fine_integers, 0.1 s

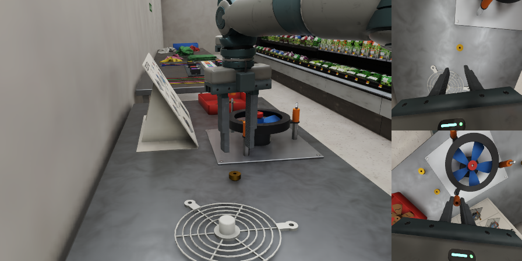R 667 -86 986, 0 0 -100, 34 94 0, 20. L 579 317 940, 0 0 -100, -82 -57 0, 47. Camera 469 959 1189, 29 -90 -32, -96 -29 -3
66705,-8554,98579,-5350,-30940,20,1975,57868,31739,93986,27777,-14601,43,4659

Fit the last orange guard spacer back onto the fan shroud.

66698,-8556,98264,-5350,-30955,23,0,57544,39877,92057,28828,-12371,40,4659
